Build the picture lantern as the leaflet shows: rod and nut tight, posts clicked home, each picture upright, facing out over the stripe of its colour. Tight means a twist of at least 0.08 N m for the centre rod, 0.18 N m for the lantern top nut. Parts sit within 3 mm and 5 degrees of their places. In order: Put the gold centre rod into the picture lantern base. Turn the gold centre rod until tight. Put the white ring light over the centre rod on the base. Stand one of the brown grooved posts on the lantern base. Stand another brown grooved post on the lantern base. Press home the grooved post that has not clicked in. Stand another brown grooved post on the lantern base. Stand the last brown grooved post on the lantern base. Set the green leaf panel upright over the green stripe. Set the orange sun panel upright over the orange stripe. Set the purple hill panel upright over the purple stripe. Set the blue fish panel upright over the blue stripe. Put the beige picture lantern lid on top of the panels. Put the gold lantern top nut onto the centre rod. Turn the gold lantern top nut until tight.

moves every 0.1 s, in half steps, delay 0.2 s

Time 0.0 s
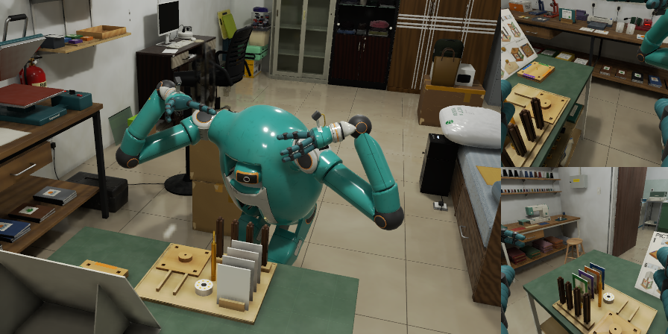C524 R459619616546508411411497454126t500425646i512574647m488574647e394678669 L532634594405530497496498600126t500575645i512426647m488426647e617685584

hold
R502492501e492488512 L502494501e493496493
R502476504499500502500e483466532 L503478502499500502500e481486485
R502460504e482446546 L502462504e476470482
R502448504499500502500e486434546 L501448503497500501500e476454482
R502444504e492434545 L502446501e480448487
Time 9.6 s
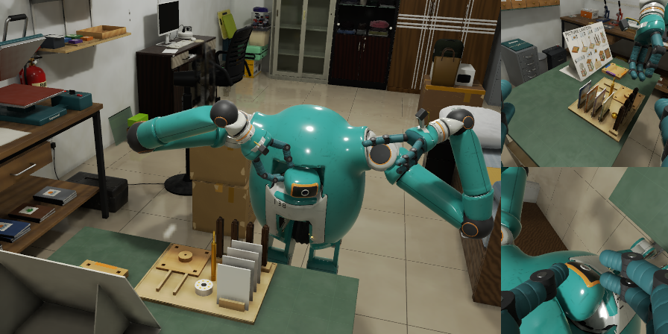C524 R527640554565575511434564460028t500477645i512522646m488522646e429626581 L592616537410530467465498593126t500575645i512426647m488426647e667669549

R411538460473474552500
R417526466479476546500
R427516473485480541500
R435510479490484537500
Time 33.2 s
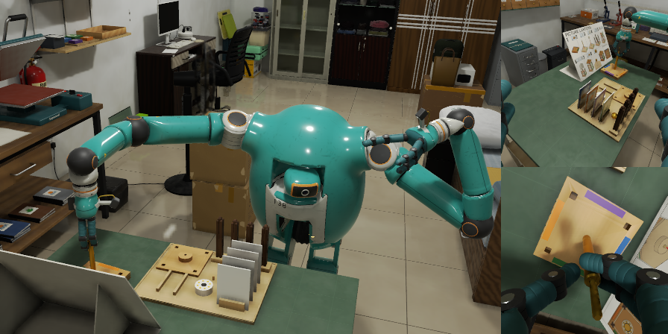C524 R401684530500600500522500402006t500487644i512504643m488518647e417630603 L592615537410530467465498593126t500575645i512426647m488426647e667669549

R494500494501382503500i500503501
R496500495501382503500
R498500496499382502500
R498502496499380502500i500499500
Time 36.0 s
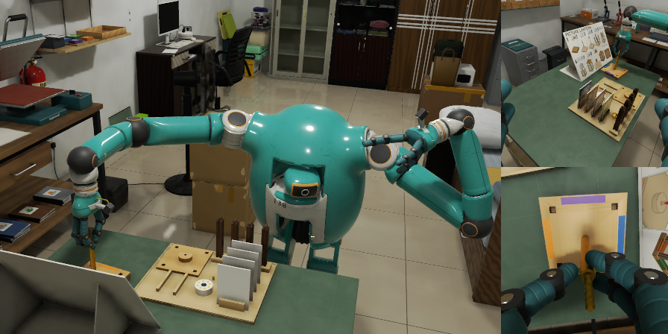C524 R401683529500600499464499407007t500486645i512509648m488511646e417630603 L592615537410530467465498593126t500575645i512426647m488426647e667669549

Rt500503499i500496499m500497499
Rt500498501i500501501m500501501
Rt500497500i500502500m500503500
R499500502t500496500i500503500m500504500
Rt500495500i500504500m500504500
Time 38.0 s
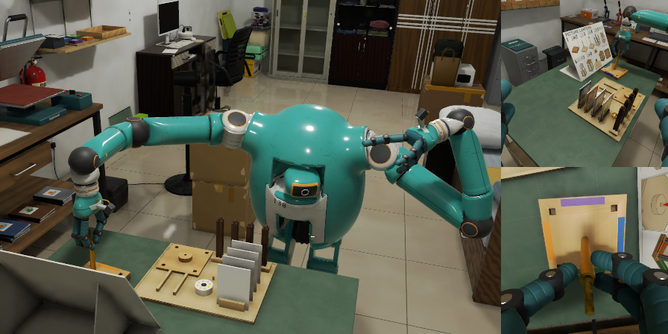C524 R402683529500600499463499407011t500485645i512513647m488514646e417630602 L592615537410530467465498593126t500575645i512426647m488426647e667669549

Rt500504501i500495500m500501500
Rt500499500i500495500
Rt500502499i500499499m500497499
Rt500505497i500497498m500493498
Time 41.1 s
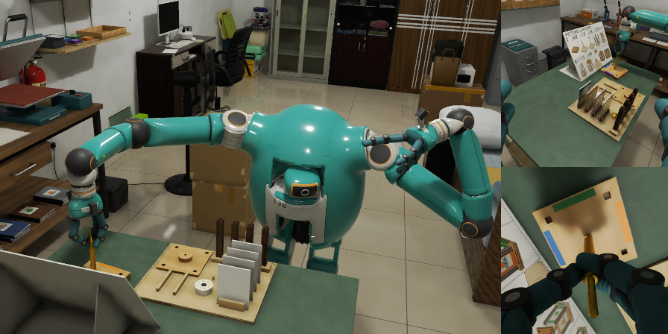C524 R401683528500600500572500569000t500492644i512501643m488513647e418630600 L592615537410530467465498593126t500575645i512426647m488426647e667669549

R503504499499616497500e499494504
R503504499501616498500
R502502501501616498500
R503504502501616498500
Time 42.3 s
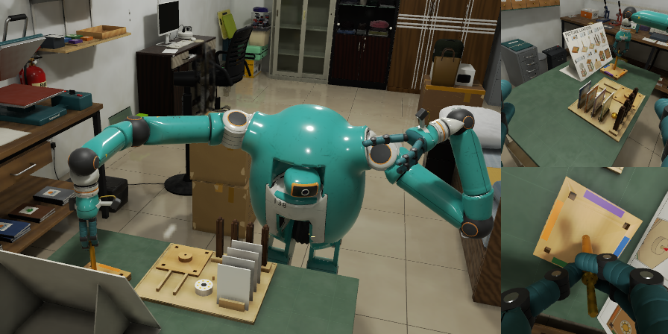C524 R402684529500600499516500401000t500490645i512500643m488513647e417630602 L592615537410530467465498593126t500575645i512426647m488426647e667669549

R498500499500500500500t500499500
Ri500506501m500501500
R497500501500492500500m500499500
R496500499500450500500i500504502m500499500
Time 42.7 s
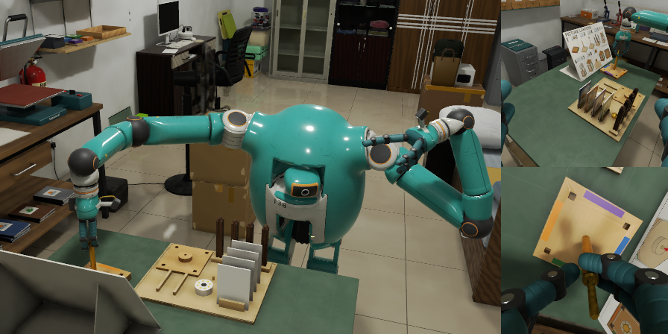C524 R402684529500600500516500401006t500487644i512503643m488517647e417630602 L592615537410530467465498593126t500575645i512426647m488426647e667669549

R494500498499406502500i500504502
R495500497501386503500
R495502497501382503500i500502501
R496502495499380502500
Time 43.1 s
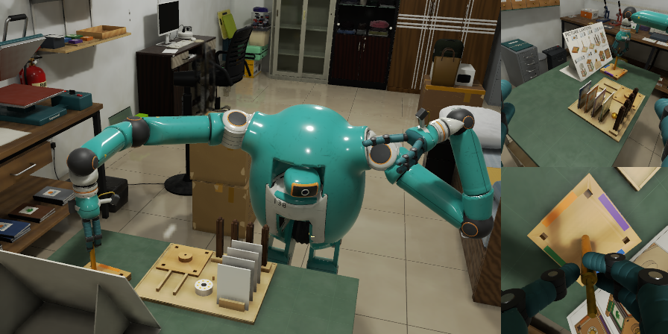C524 R401684529500600499558499419007t500487644i512507644m488516647e417630602 L592615537410530467465498593126t500575645i512426647m488426647e667669549

R495500497499382502500i500499500
R496500495501384503500
R499500494501384503500i500496499
R501500496499384502500i500495498
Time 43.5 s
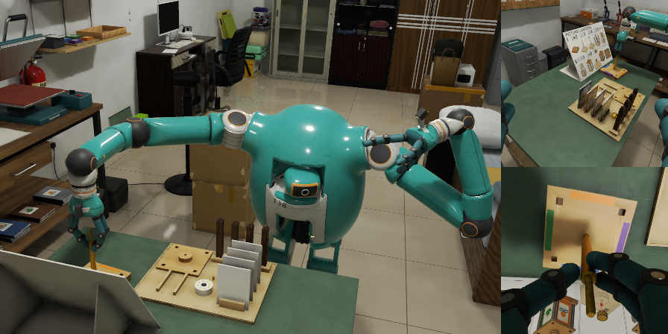C524 R401684528500600500600500495009t500487644i512510645m488516647e418630601 L592615537410530467465498593126t500575645i512426647m488426647e667669549

R501500496499384502500i500494498
R503500495499382502500i500494497
R505500496499382502500i500495497
R505500496499384502500i500495498
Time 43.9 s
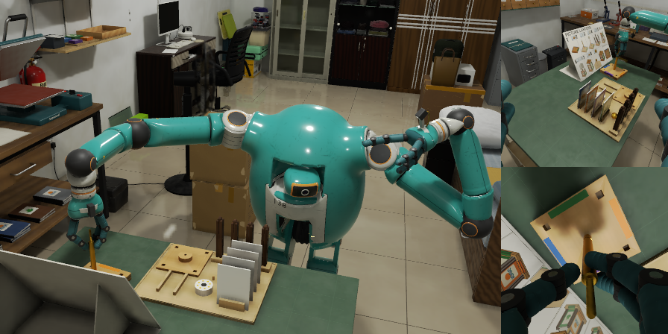C524 R401684528500600500567500574007t500487644i512508645m488516647e418631600 L592615537410530467465498593126t500575645i512426647m488426647e667669549

R507498497499384502500i500495498
R507498500501384503500
R506500502501382503500
R504500501500384500500e500494500
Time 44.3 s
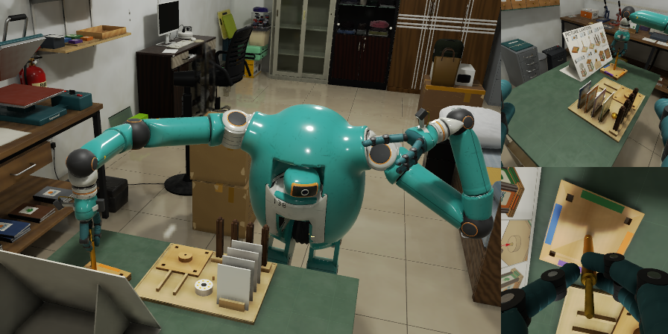C524 R402683527500600499485501599006t500487644i512505643m488516647e418631600 L592615537410530467465498593126t500575645i512426647m488426647e667669549

R503500502500384500500i500498499
R504500505499384502500
R503500507501384503500
R501500506501384503500i500499499
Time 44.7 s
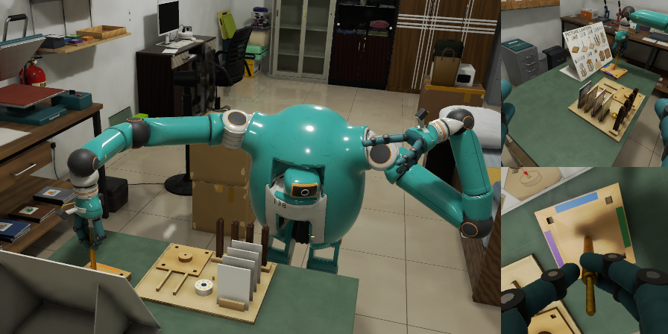C524 R403683527500600499414500551006t500487644i512504643m488516647e418630600 L592615537410530467465498593126t500575645i512426647m488426647e667669549

R501500506499384502500
R498500506500384500500i500499500
R497498505502384501500t500502501i500502503m500495499
R497500505501384503500i500502503m500494499
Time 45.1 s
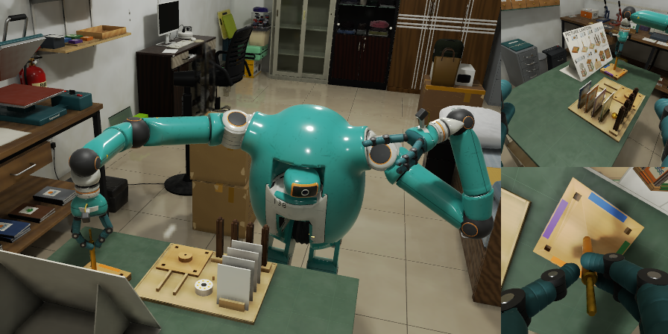C524 R403683528500600499406500465006t500487644i512505643m488516647e417630601 L592615537410530467465498593126t500575645i512426647m488426647e667669549

R497500505499392502500t500503501i500500502m500494500
R496500502500434500500t500504500i500497501m500501500
R499502502500476500500t500501500i500498500m500499500
Rt500504498i500496498m500496498
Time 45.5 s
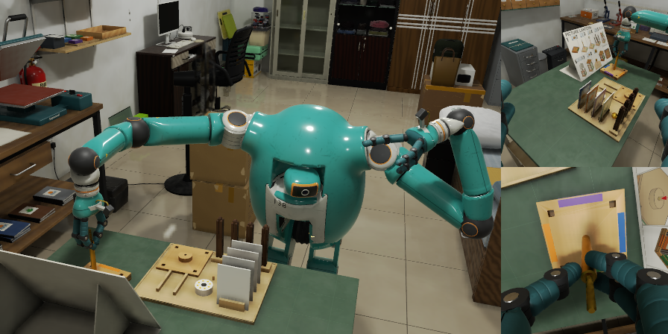C524 R402683529500600500460500408004t500489646i512509647m488512647e417630602 L592615537410530467465498593126t500575645i512426647m488426647e667669549

Rt500507496i500494496m500492497
Rt500507497i500494497m500493498
Rt500502500i500498500m500499500
Rt500498501i500501501m500502501
Rt500497500i500503500m500503500
Rt500496500i500504500m500504500
Rt500495500i500505500m500505500
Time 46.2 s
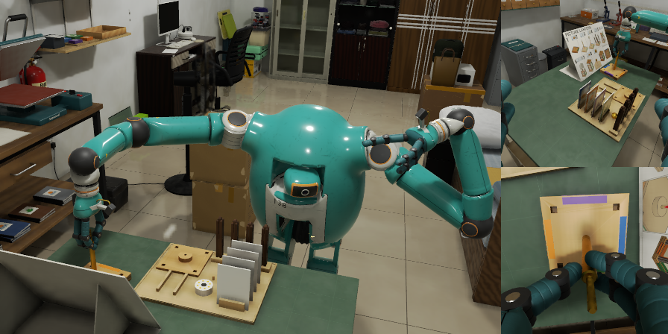C524 R402683529500600500464500407004t500489646i512509647m488512647e417630602 L592615537410530467465498593126t500575645i512426647m488426647e667669549

Rt500493500i500510500m500508500
Rt500495500i500510500m500504500
Ri500505500m500500499
Ri500501500m500498500
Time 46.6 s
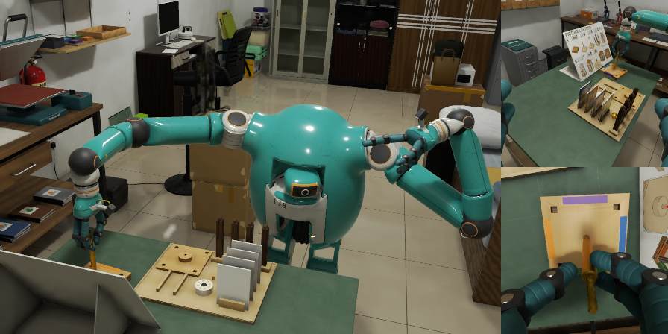C524 R402683529500600500464500407015t500484646i512515647m488518647e417630602 L592615537410530467465498593126t500575645i512426647m488426647e667669549

Ri500498500
Rm500499500
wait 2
R502498497t500502499i500498499m500498499
R503498495t500506498i500496499m500496499
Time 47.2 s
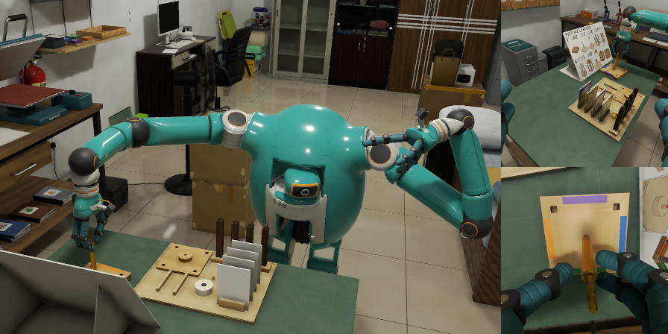C524 R402683529500600500464500407020t500481646i512518647m488518647e417630602 L592615537410530467465498593126t500575645i512426647m488426647e667669549

Rt500505500i500495500m500495500
hold
Rt500503501i500496501m500496501
Rt500504500i500495500m500495500
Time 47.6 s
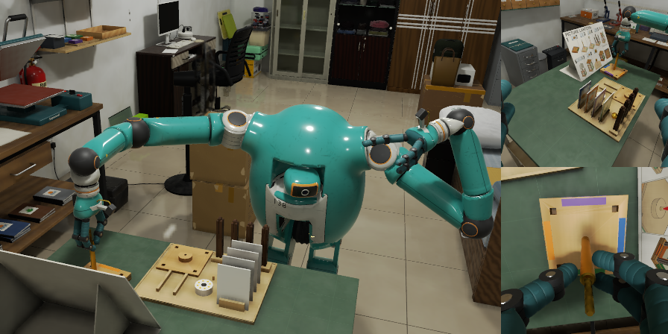C524 R403683528500600500464500407012t500485645i512514646m488514646e417630601 L592615537410530467465498593126t500575645i512426647m488426647e667669549

Rt500505500i500495500m500501500
Rt500501500i500494500m500501499
Rt500499500i500495500
Rt500503499i500499499m500496499
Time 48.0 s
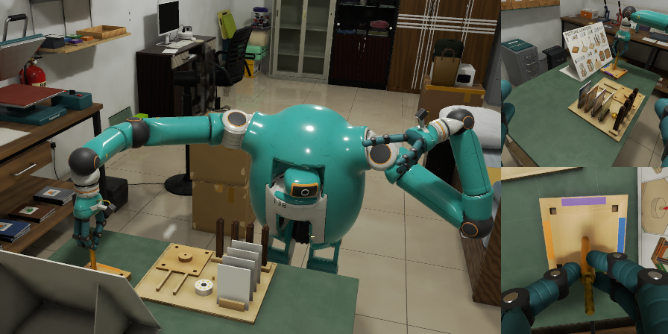C524 R403683528500600500464500407006t500488646i512509647m488514647e417630601 L592615537410530467465498593126t500575645i512426647m488426647e667669549

Rt500508497i500497498m500493498
Rt500512495i500495497m500490497
Ri500495497
Ri500496498m500490496
Ri500499499
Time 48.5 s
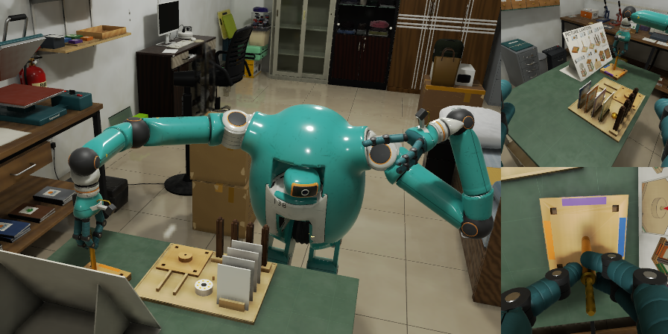C524 R403683529500600500464500407001t500490645i512504645m488513647e417630602 L592615537410530467465498593126t500575645i512426647m488426647e667669549

Rt500510495i500500501m500489496
hold
hold
R502500497500550500500
R502502497501598498500
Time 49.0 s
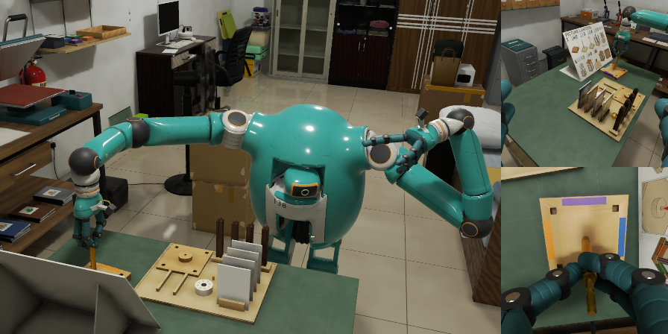C524 R403683529500600500464500407000t500490645i512503645m488513646e417630602 L592615537410530467465498593126t500575645i512426647m488426647e667669549

R503502495501614498500
R503502495501616498500
R503504495499616497500
R503504495499616497500e501496498
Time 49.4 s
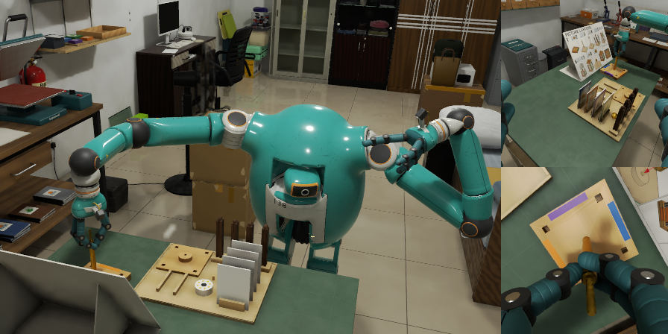C524 R403683528500600500419500442000t500491645i512502645m488513647e418631601 L592615537410530467465498593126t500575645i512426647m488426647e667669549

R502504494501616498500
R501504496501616498500
R501504496501616498500
R501504496499616497500t500508497m500487495
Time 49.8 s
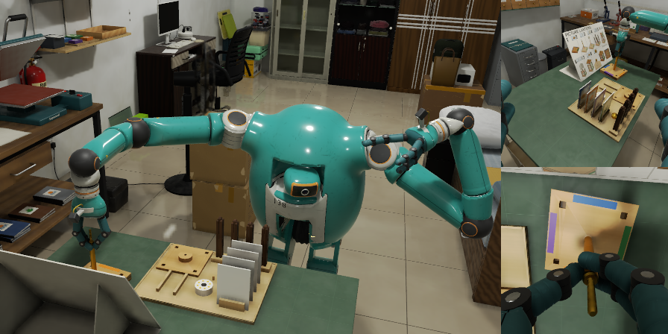C524 R403684527500600500403500526000t500492644i512503645m488513647e418630600 L592615537410530467465498593126t500575645i512426647m488426647e667669549

R501504496499616497500
R499502497501616498500
R499502497501616498500
R500504500501616498500
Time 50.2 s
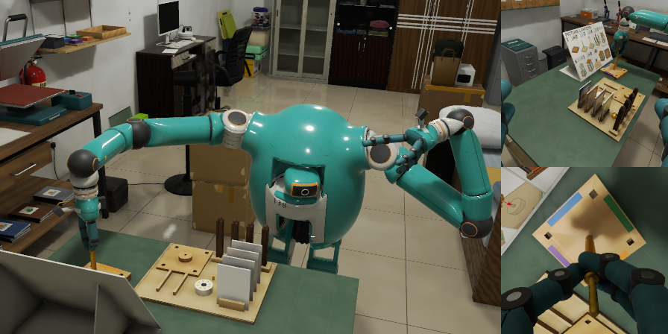C524 R402684526500600500459500591000t500493644i512503645m488513647e418630599 L592615537410530467465498593126t500575645i512426647m488426647e667669549

R499504502499618497500
R499504502499616497500m500486494
R500504500501616498500
R502504501501616498500
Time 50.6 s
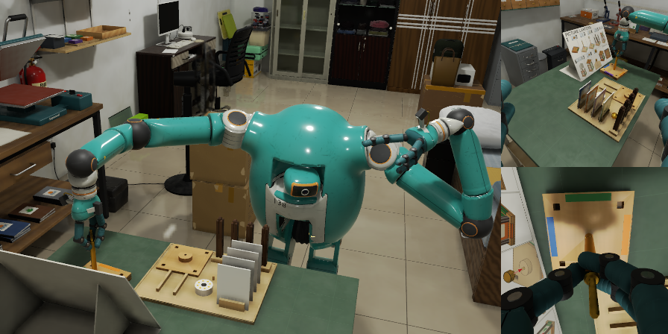C524 R401684527500600500545500589000t500493644i512502645m488513647e418631599 L592615537410530467465498593126t500575645i512426647m488426647e667669549

R502504501499616497500
R501502503501616498500
R502502501501616498500
R502502501500616500500e498492506
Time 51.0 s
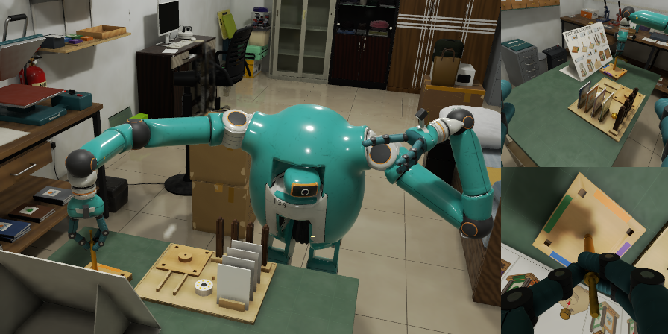C524 R401684527500600500598500522000t500493644i512502645m488513646e418631600 L592615537410530467465498593126t500575645i512426647m488426647e667669549

R503504502498616499500
R504504501499616497500
R503504499499618497500
R503504499501608498500t500505498m500489496
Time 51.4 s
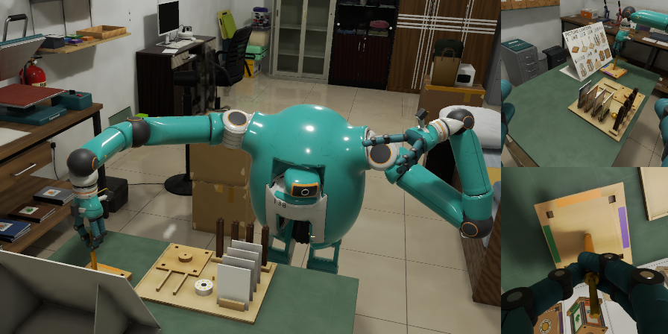C524 R401684528499600499579500439000t500493644i512502645m488513646e418630601 L592615537410530467465498593126t500575645i512426647m488426647e667669549

R501504498501566498500t500502499m500497499
R498504499500524500500t500499500i500501500m500501500
Rt500498500i500503500m500502500
Rt500497500i500505501m500504500
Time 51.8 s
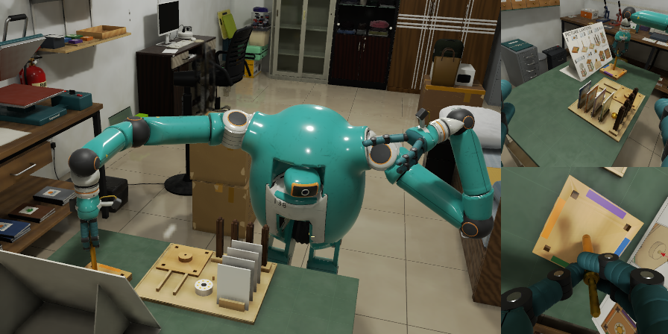C524 R402684528500600500518500402000t500492645i512502645m488513646e418630601 L592615537410529467465498593126t500575645i512426647m488426647e667669549

Rt500497500i500507501m500505500
Rt500497500
Ri500507502
R496502499500492500500i500507502m500499500
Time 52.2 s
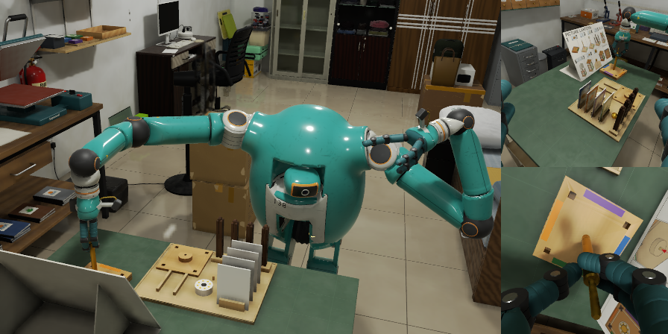C524 R402684528500600500516500401004t500489645i512503644m488517647e417630602 L592615537410530467465498593126t500575645i512426647m488426647e667669549

R496500499500452500500m500496500
R495500497500410500500i500506502
R495500497499390502500
R495500497501386503500
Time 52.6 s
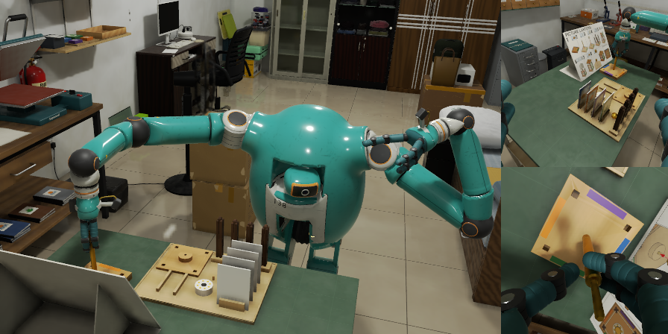C524 R402684528500600500530500405008t500487645i512507644m488517647e417630602 L592615537410530467465498593126t500575645i512426647m488426647e667669549

R495500497501386503500
R498500496499388502500
R499500494499388502500i500499500
R499500494501388503500i500497499
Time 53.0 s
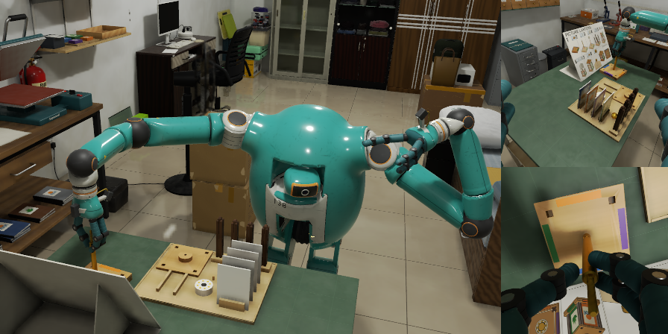C524 R401684528500600500592500460009t500487645i512512646m488515647e418630600 L592615537410530467465498593126t500575645i512426647m488426647e667669549

R501500496501386503500i500496499
R502500497499386502500i500495498
R502500497499388502500i500494498
R502500497499388502500i500494498
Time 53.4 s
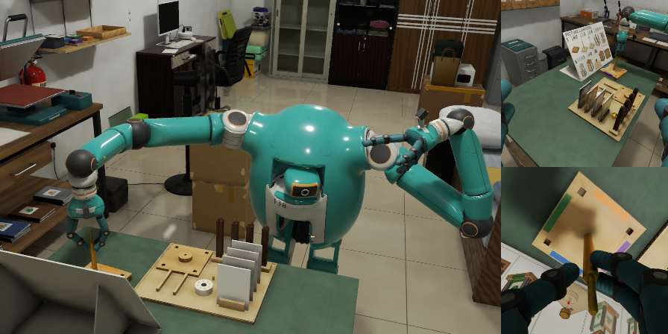C524 R401684527500600500590500543010t500487645i512513646m488515647e418631599 L592615537410530467465498593126t500575645i512426647m488426647e667669549

R505500496501388503500i500495498
R504500498501388503500i500495498
R506498499500386500500
R504498501500388500500i500496499
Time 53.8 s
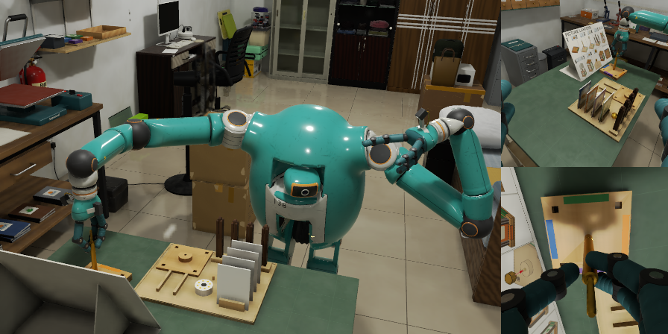C524 R402684526500600500528500596008t500487645i512509645m488515647e418631599 L592615537410530467465498593126t500575645i512426647m488426647e667669549

R504500501499388502500
R505500503499388502500t500502501i500498502
R505500503499388502500t500503501
R503500502499396502500t500504500i500498501
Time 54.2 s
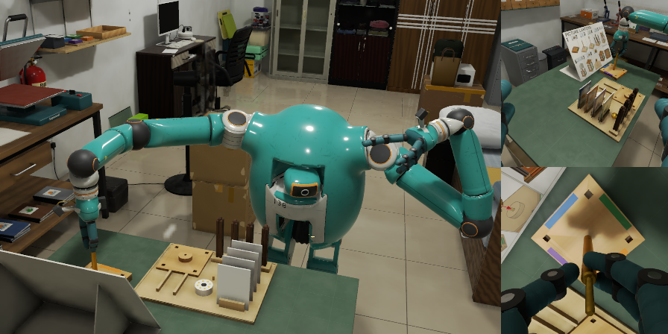C524 R403684526500600500445500583007t500487645i512507645m488515647e418631599 L592615537410530467465498593126t500575645i512426647m488426647e667669549

R501500503502434501500t500505500i500497500
Rt500502499i500498499m500499500
R500500500500496500500t500505498i500495498m500496499
Rt500508496i500493497m500493498
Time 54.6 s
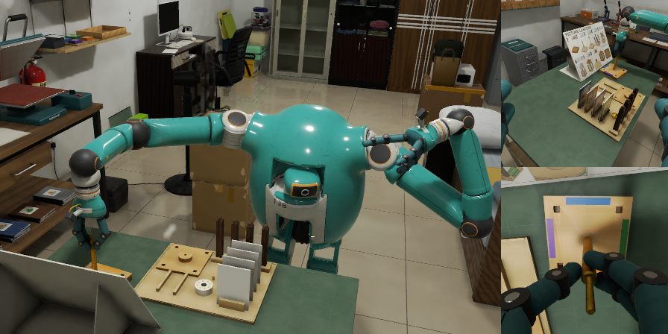C524 R403683527500600500404500528004t500489646i512507647m488515647e418631600 L592615537410530467465498593126t500575645i512426647m488426647e667669549

Rt500507497i500495498m500494498
R499500502t500507497m500494498
hold
Rt500504499i500499500m500497499
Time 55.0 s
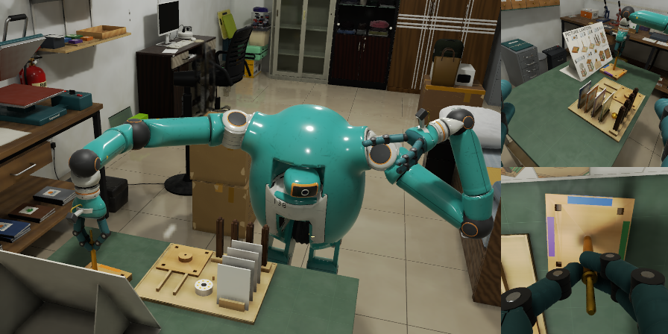C524 R403684527500600500403500526001t500491645i512504646m488513646e418631600 L592615537410530467465498593126t500575645i512426647m488426647e667669549

Rt500499500i500500501m500501500
Rt500498500i500502500m500502500
Rt500497500i500503500m500503500
Rt500497500i500505500m500504500
Rt500493500i500513500m500507500
Ri500516501m500504500
Ri500515501m500499500
